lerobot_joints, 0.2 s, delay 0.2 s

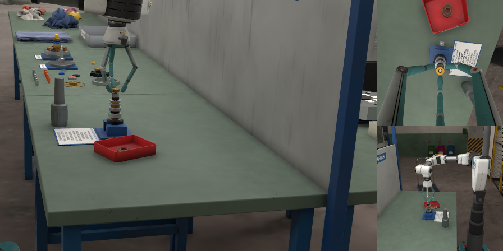R joints 85 28 -91 100 -96 87 100, 459 -8 162, 0 0 -100, -88 47 0, 32, tips 0 -23 199, 19 12 199, -19 11 199. Torso joints 418. Base. Camera -57 -1966 610, 36 89 -27, 93 -36 5
{"j1.pos": 85.4, "j2.pos": 27.9, "j3.pos": -91.1, "j4.pos": 99.6, "j5.pos": -95.5, "j6.pos": 87.3, "j7.pos": 99.8, "grip.pos": 19, "thumb_x.pos": 0.0, "thumb_y.pos": -22.5, "thumb_z.pos": 199.5, "index_x.pos": 19.4, "index_y.pos": 11.5, "index_z.pos": 199.1, "middle_x.pos": -19.5, "middle_y.pos": 11.5, "middle_z.pos": 199.0, "t1.pos": 417.9, "forward.pos": 0.0, "left.pos": 0.0, "turn_left.pos": 0.0}

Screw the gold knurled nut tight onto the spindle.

{"j1.pos": 86.8, "j2.pos": 27.7, "j3.pos": -92.7, "j4.pos": 99.5, "j5.pos": -94.4, "j6.pos": 86.3, "j7.pos": 39.6, "grip.pos": 19, "thumb_x.pos": 0.0, "thumb_y.pos": -22.5, "thumb_z.pos": 199.5, "index_x.pos": 20.4, "index_y.pos": 11.5, "index_z.pos": 199.1, "middle_x.pos": -19.0, "middle_y.pos": 10.8, "middle_z.pos": 198.9, "t1.pos": 416.9, "forward.pos": 0.0, "left.pos": 0.0, "turn_left.pos": 0.0}
